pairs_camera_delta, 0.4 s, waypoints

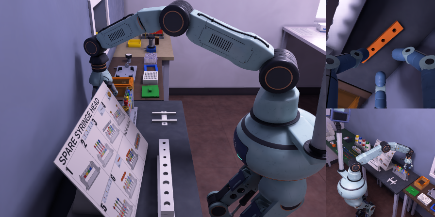R -259 -28 1190, 1 87 49, -100 4 -6, 41, tips 0 -29 147, 24 14 147, -25 14 147. Base. Camera 1452, 1 -87 -49

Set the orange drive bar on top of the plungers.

position x=-3 y=+21 z=+14 rotation rx=+0.0 ry=+13.1 rz=+8.3 grip=-1 thumb thumb_x=+0 thumb_y=+0 thumb_z=+0 index index_x=+1 index_y=-1 index_z=+0 middle middle_x=+0 middle_y=+0 middle_z=+1 | base forward=+0 left=+0 turn_left=+0.0
